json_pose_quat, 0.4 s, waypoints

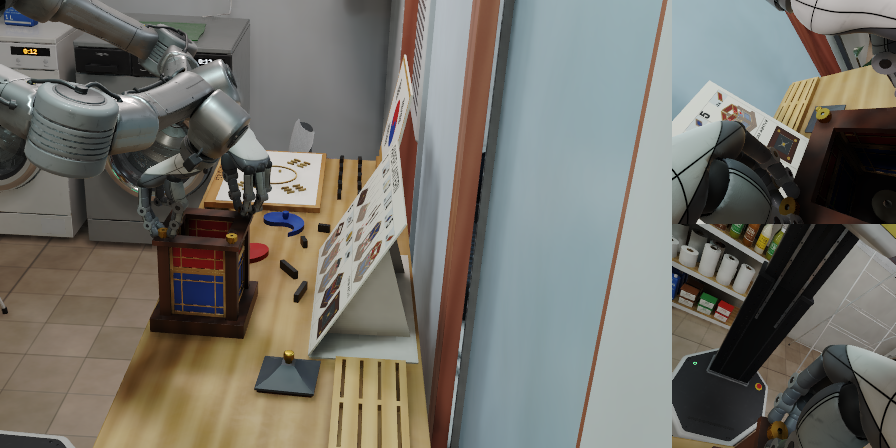R 460 -45 196, 1 -1 -100, -95 30 -1, 12, tips 16 36 134, 26 64 136, 7 63 135, -11 43 71. L 577 76 196, 0 1 -100, -75 66 0, 13, tips 16 -36 134, 26 -65 135, 7 -64 135, -11 -43 71. Base. Camera 848 -1397 842, -6 91 -41, 100 9 4
{"right": {"position": [0.460, -0.045, 0.196], "rotation": [0.000, 0.591, -0.807, 0.005], "gripper": 0.012, "thumb": [0.016, 0.036, 0.134], "index": [0.026, 0.064, 0.136], "middle": [0.007, 0.063, 0.135], "ring": [-0.011, 0.043, 0.071]}, "left": {"position": [0.577, 0.076, 0.196], "rotation": [0.002, -0.410, 0.912, 0.004], "gripper": 0.013, "thumb": [0.016, -0.036, 0.134], "index": [0.026, -0.065, 0.135], "middle": [0.007, -0.064, 0.135], "ring": [-0.011, -0.043, 0.071]}, "base": [0.000, 0.000, 0.000]}

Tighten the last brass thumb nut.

{"right": {"position": [0.460, -0.046, 0.196], "rotation": [-0.002, 0.222, -0.975, 0.004], "gripper": 0.000, "thumb": [0.018, 0.061, 0.124], "index": [0.023, 0.050, 0.130], "middle": [0.006, 0.052, 0.130], "ring": [-0.011, 0.043, 0.066]}, "left": {"position": [0.578, 0.077, 0.196], "rotation": [-0.001, -0.014, 1.000, 0.004], "gripper": 0.000, "thumb": [0.019, -0.062, 0.124], "index": [0.023, -0.053, 0.131], "middle": [0.005, -0.051, 0.129], "ring": [-0.011, -0.043, 0.068]}}
